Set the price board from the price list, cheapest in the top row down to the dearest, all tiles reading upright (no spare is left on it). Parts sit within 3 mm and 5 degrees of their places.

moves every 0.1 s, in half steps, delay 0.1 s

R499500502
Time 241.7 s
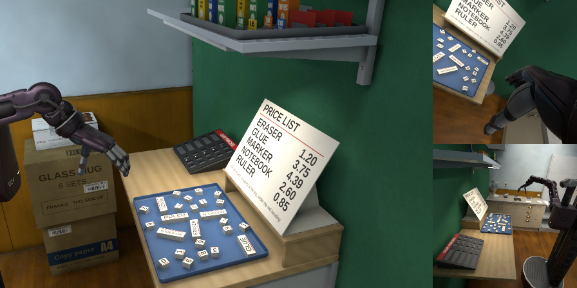C525 R435605439500600500599500514080t513490603i518589604m503590605r489590602l476588586e354576405

hold
Ri501500500r500491501l500498501
Rm501500500r500464495l502480506
Ri502500500m502500500r502446473l505455497
Rr502457456l506448473
Rr502480463l503468461
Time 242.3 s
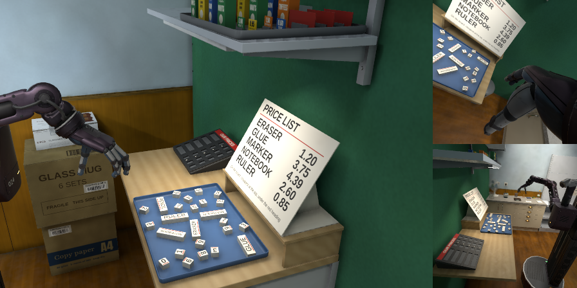C525 R435605439500600500599500514080t513490603i519589604m504590605r489553596l478566591e354576405

Rl502489470
Rl500500486
Rr500500495l501500495
R501494503r500501497
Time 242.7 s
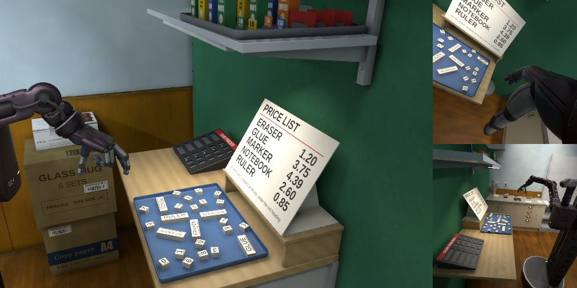C525 R435605439500600500599500514080t513489603i520589604m505590605r491533559l482532553e354576405

R501482503r500501497e500484500
R498466503r500500499e500468500
R498450503e500456500
R498446503e500454500
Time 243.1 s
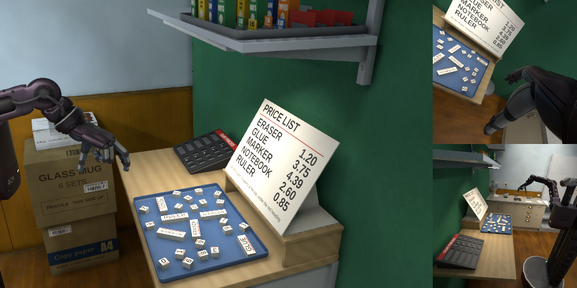C525 R435601439500600500599500514080t513489603i520589604m505590605r492534556l482532550e354570405

R499448502e500454500
R499452502e500456500
R499456502e501458498
R501456503e501456498
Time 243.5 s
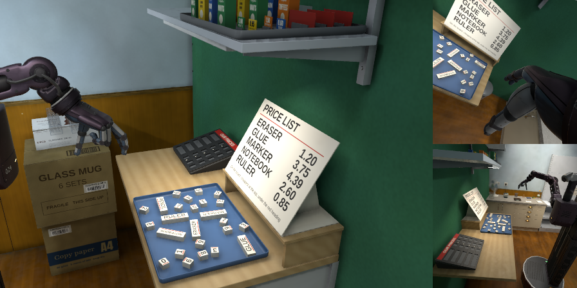C525 R435592439500600500599500514080t513489603i520589604m505590605r492534556l482532550e354563405

R501454503e501456498
R499460502e499458497
R499472502e498466495
hold
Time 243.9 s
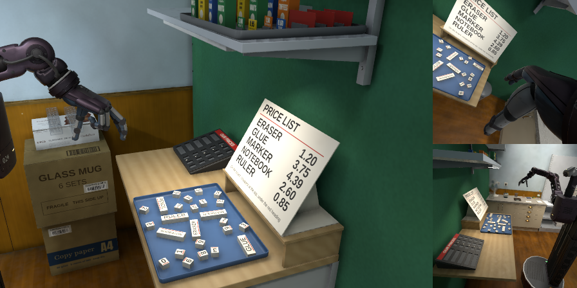C525 R435582439500600500599500514080t513489603i520589604m505590605r492534556l482532550e354553405

hold
hold
hold
hold
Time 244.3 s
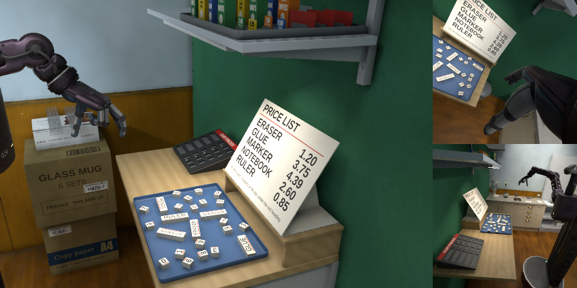C525 R435582439500600500599500514080t513489603i520589604m505590605r492534556l482532550e354552405

E495501
R498498503 E477505
E447513
E412521
E382528
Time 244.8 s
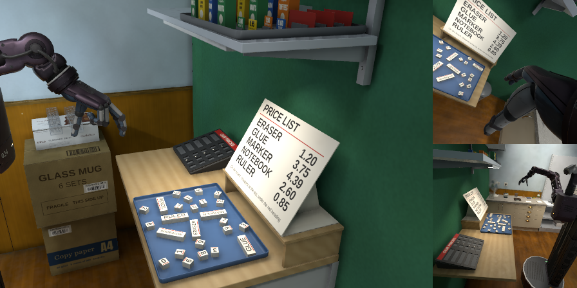C525 R435581439500600500599500514080t513489603i520589604m505590605r492534556l482532550e354552405

E362532
E356534
E363532
E383528
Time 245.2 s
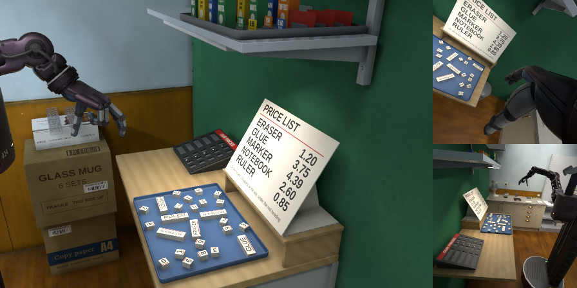C525 R435581439500600500599500514080t513489603i520589604m505590605r492534556l482532550e354552405

E413521
hold
hold
hold
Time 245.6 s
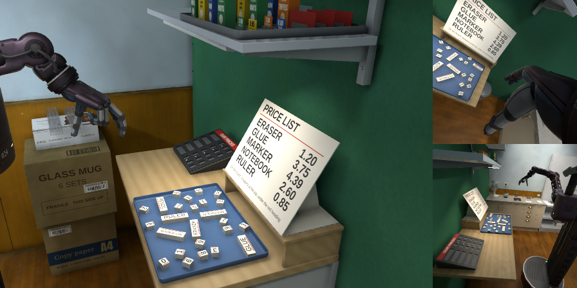C525 R435581439500600500599500514080t513489603i520589604m505590605r492534556l482532550e354552405

hold
hold
hold
hold
R488506489506508499500t500508501i500490501m500492500
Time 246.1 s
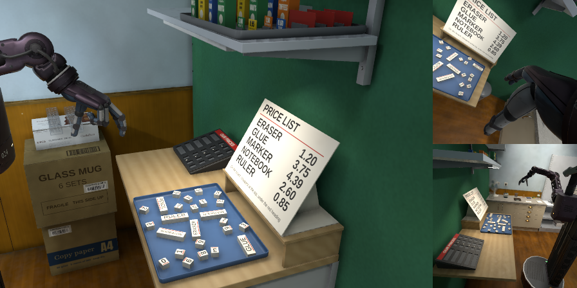C525 R435581439500600500599500514080t513489603i520589604m505590605r492534556l482532550e354552405

R475516471513518499500t500512501i500485501m500488500
R458536455527530497500t500513501i500487500m500488500
R452558452542540500500t500512500i500489500m500488500
R460582478554540504500t500512500i500488500m500488500e461622437
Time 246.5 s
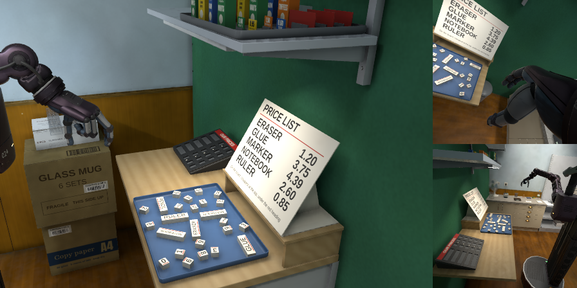C525 R429586433502599513600498499061t513502605i520574605m505577605r492534556l482532550e348559399

R478598509560536510500t500513500i500488500m500488500e471604457
R494604544560532517500t500511500i500495500m500489500e490584473
R509604572559526522500t500503500i500496500m500495500e518570484
R519600592554520526500t500503500m500496500e551580492
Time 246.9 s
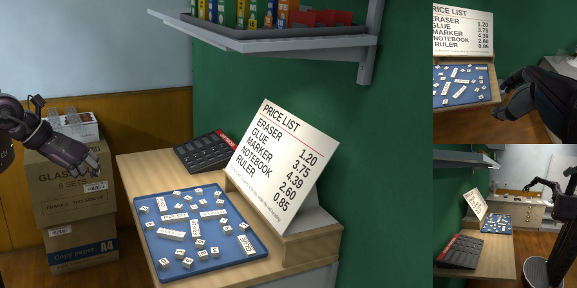C525 R425605436503586550597510476034t513516605i520563605m505563605r492534556l482532550e342580389

R528594602547518530500t500503499i500497499m500498499
R531588606537516533500t501515497i499492499m500492498r500500498l500500498
R533588606529516536500t500505499i500497499m500497499r500500499l500500499e608644541
R529590604519518538500t500498501i500502501m500501501r500500501l500501500e593592548
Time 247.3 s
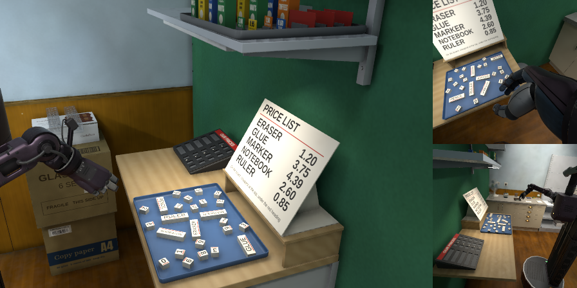C525 R430623456495567574589537472021t513524603i519557605m505558604r492534555l482533549e358603390

R526598599510520539500r500500501l500500501e582552548
R524608584500524538500e575528548
R522618566491526539500t500498500m500501500e565518544
R519618542484528536500e560504543
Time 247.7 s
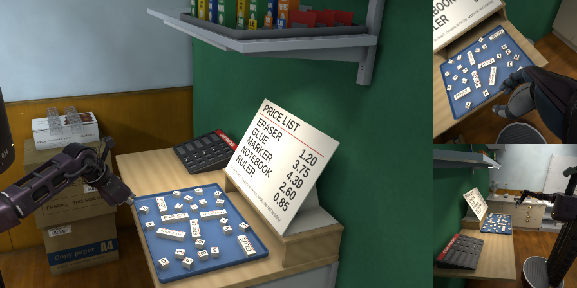C525 R436646476489561579568562461029t513519605i520561606m505560605r492534556l482533550e379617402

R515610521480528529500e547504537
R513586506481522519500e533500527
R506562499483516511500e522502520
R504538495489510505500e512502511
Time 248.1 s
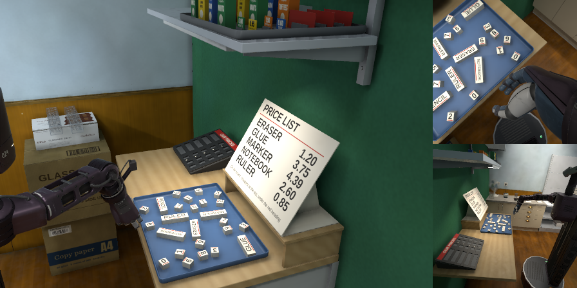C525 R439663478490567573552567446030t513518604i520561606m505560605r492534556l482533550e386618408

R501516497495506503500
R500504500
hold
hold
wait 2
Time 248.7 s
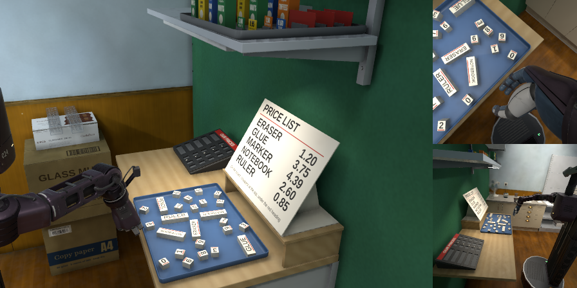C525 R440666478491569571548566442030t513518604i520561606m505560605r492534556l482533550e387618409

R496498505
hold
hold
R498498501
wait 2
B504499504
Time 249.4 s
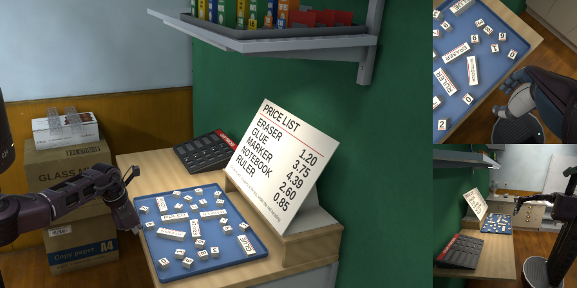C525 R439666478491569571548566442030t513518604i520561606m505560605r492534556l482533550e387618409

B514497514
B529495530
B543494544
B553493554
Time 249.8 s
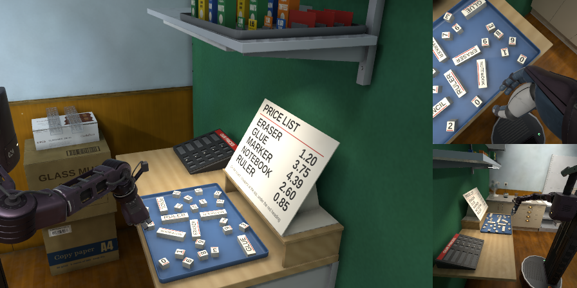C525 R451666487486569571553565446030t513518604i520561606m505560605r492534556l482533550e405618415

B559492559
B559492560
B554492555
B543493545
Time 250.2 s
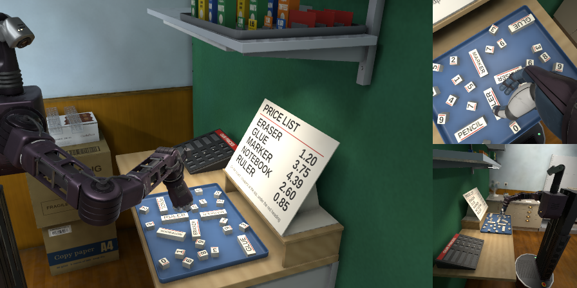C525 R474666509475569568560566454030t513518604i520561606m505560605r492534556l482533550e434618428

B531495533
B516498517
hold
hold
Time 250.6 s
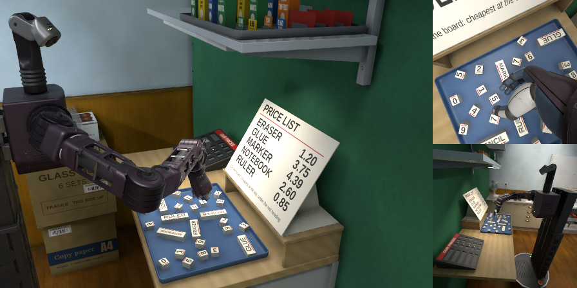C525 R485666522470570565563566459030t513518604i520561606m505560605r492534556l482533550e455618440

hold
hold
hold
hold
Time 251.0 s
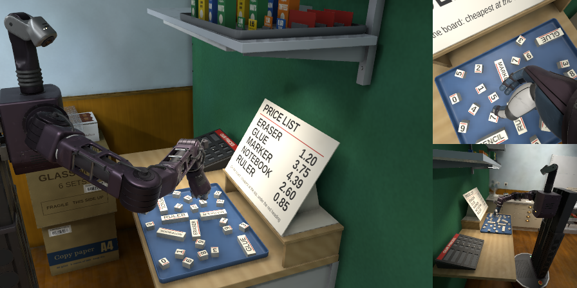C525 R484666522470569565564566459030t513518604i520561606m505560605r492534556l482533550e455618440

hold
R504500484495494497500t500502500i500497500m500498500e501486496
R516502465488486493500t500507499i500495499m500497499r500500499e498476486
R528504439478474487500t500501500i500498500m500499500r500500499e495472479
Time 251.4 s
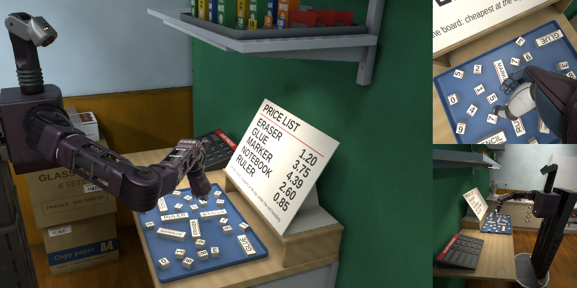C525 R485667519469572562567563460025t513520604i520558606m505559605r492534556l482533550e455616439

R531506420468462479500t501510498i500494499m500495499l500500499e491468473
R534508398459450469500t500498500i500501500m500500501r500500501l501500500e485464465
R532512384455440460500r500500501e474470453
R529520379457436453500t499495501l500500501
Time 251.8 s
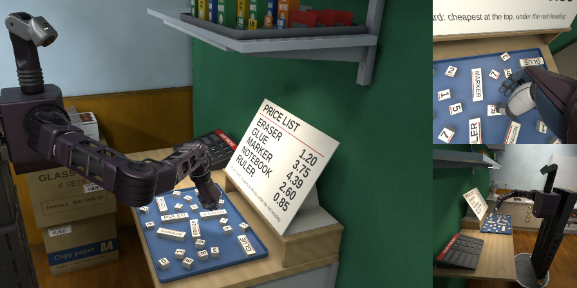C525 R492669499470590531588539472022t513523604i520557605m505557605r492534556l483533550e452610432

R525528378460438450500
R521538396470446454500
R516546416479456460500
R509546448489472474500
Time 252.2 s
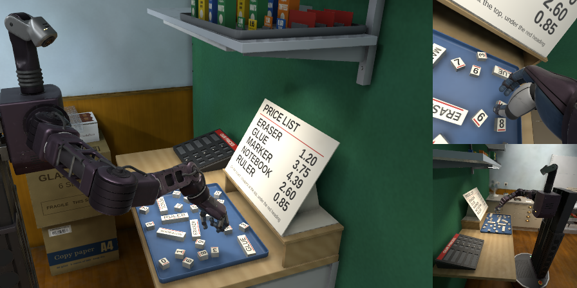C525 R498676476493600503600507503025t512520604i520558605m505558606r492534556l482533550e442608421

R503540472494484485500
R502524491
R500510498
hold
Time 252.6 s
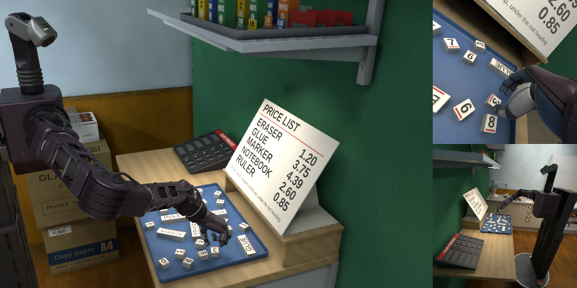C525 R499682472500600500599500510025t512520604i520558605m505558606r492534556l482533550e440609419

hold
hold
R499512502
R499524504500498500500
R499530504
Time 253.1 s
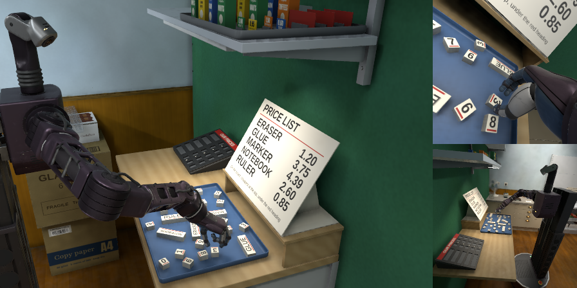C525 R498684473500600500600500510025t512520604i520558605m505558606r492534556l482533550e440610420

R500526502t500505500i500495500m500494500
R499518502
R498510500t500505500i500495500m500494499
R498504500t500502500i500499500m500498499
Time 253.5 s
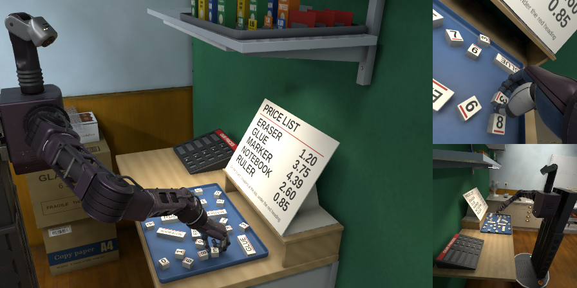C525 R499688473500600500599500511019t512523605i520555605m505554606r492534556l482533550e441612421

Rt501507498i500497499m500496498r500500499l500500499
Rt501512496i499495498m500494497r500500497l501500498
Rt501514496i499494498
Ri499494498m500493498l501501498
R499490502r500500498l501500498
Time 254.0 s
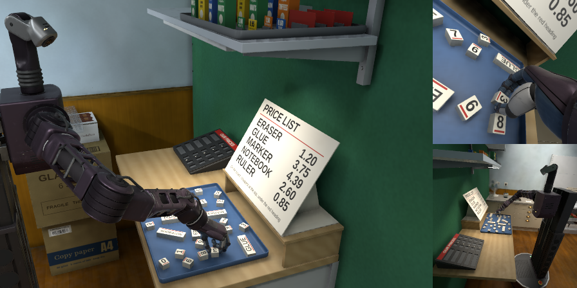C525 R499688473500600500599500511017t513524604i520554605m506554605r492534553l482533548e441612421

R498472500m499493498r500500498
R500444500498490499500r500500498l500500498
R499422496493470498500
R501418496491460498500r500500498l500500498
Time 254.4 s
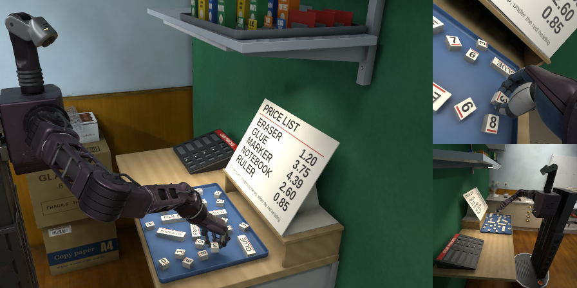C525 R499679472500600498598500519017t513524604i520554605m505554605r492533551l482533546e439608418

R503432495493464498500
R506458499498476499500r500500498l500501498
R502480501
R500494502
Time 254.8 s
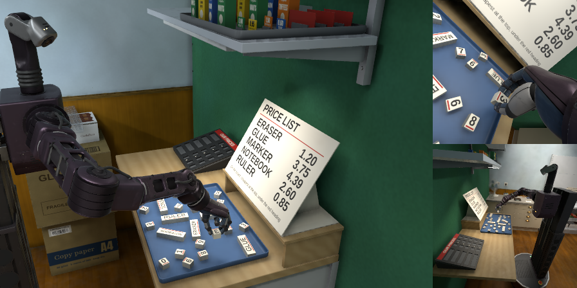C525 R500670471502600496593500536017t513524604i520554605m505554605r492533549l482534544e436605416

Rr500501499l500501499
hold
B500501501
B501506507
Rr500501499 B503516519
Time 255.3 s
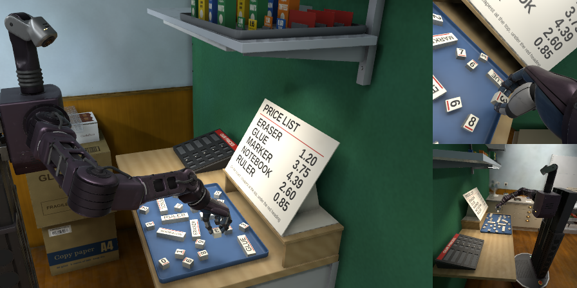C525 R500670473502600496593500537017t513524604i520554605m505554605r492534548l482535543e436605417

B506528533
B508539546
B509549557
R499500504r499501499 B510556566
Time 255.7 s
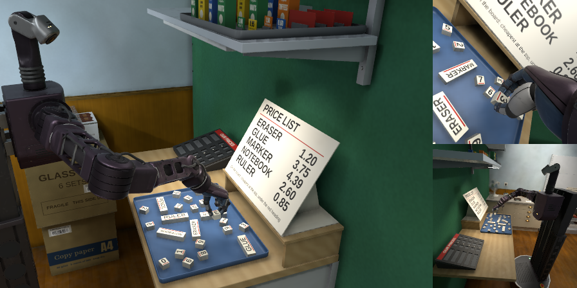C525 R499670500502600496589500546017t513524604i520554605m505554605r492535547l482535543e441605433

B511562572
B511565576
B511567578
B510565577
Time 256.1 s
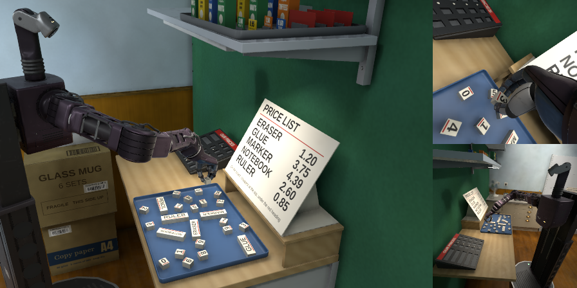C525 R489670556503600496577500564017t513524604i520554605m505554605r491536547l482535543e446605476

B510562573
B509556566
B509548557
B507539546
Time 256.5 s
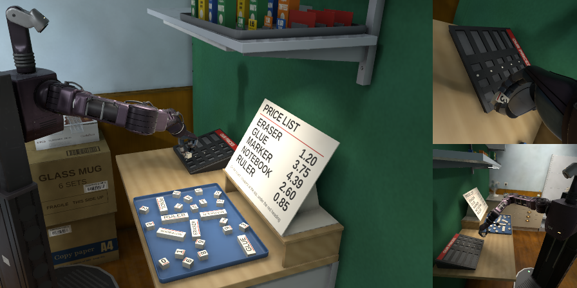C525 R465670610504600497561500579017t513524604i520554605m505554605r491536547l482535543e440605529

B506528533
B503516519
hold
hold
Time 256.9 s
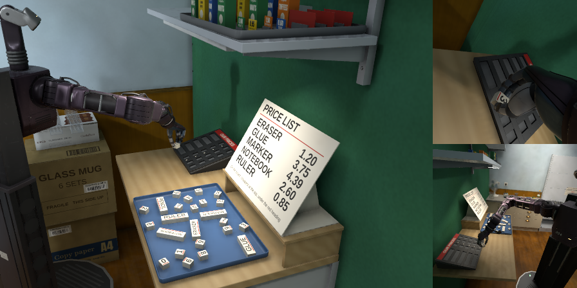C525 R456670626504600497556500583017t513524604i520554605m505554605r491536547l482535543e436605542

hold
hold
hold
hold
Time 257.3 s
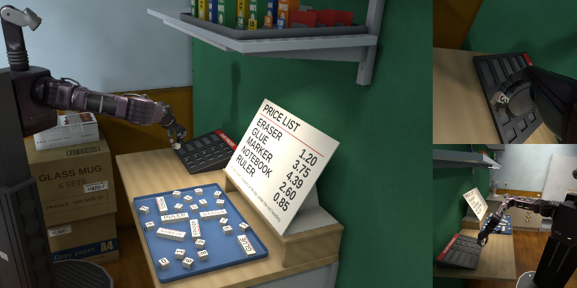C525 R457670624504600498556500583017t513524604i520554605m505554605r491536547l482535543e436605542

hold
hold
R509500505497488497500
R520500510492474493500
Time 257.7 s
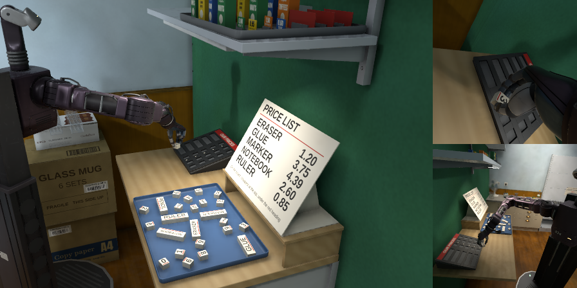C525 R457670625504600497555500583017t513524604i520554605m505554605r491536547l482535543e436605542

R534502517487456489500
R542506520485442484500
R547510522483426478500
R548512520485418473500
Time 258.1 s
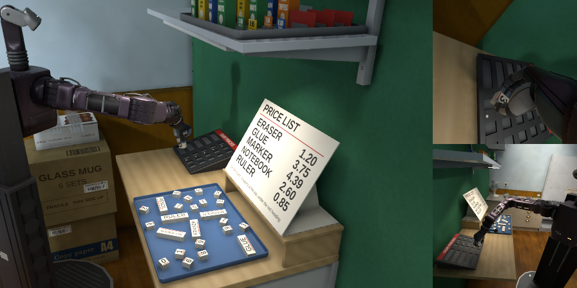C525 R465671628517598491520506598017t513524604i520554605m505554605r491536547l482535543e438606548

R546514520487420472500
R541514516491432473500
R534512513495448479500
R524508509497464486500
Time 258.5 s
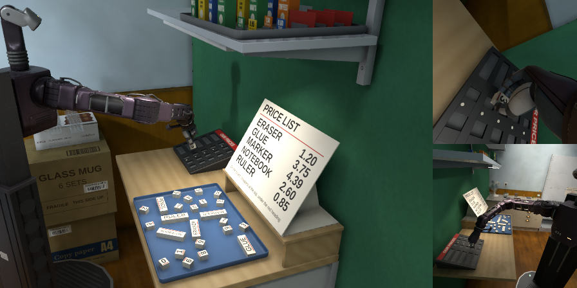C525 R474674631534594496478512597017t513524604i520554605m505554605r491536547l482535543e439608554

R513504505499482491500
R504500501500494496500
hold
hold
R485496490499498497500
